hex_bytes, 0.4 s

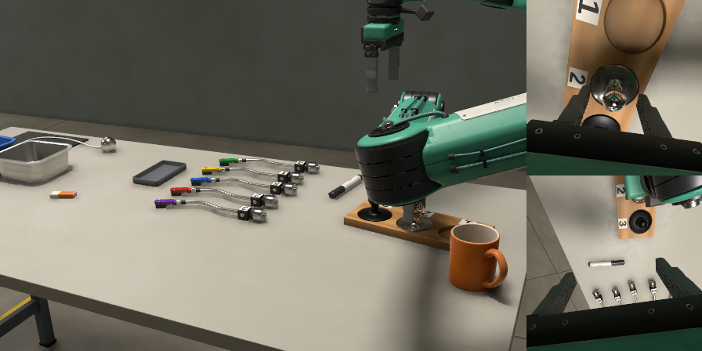R 237 309 1306, 0 100 0, -51 0 -86, 110. L 280 544 1168, -1 100 1, -51 0 -86, 64. Camera 594, -2 36 93, 100 5 0

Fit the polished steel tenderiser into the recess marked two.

8008018008008008000007F685A50B8008008006AD
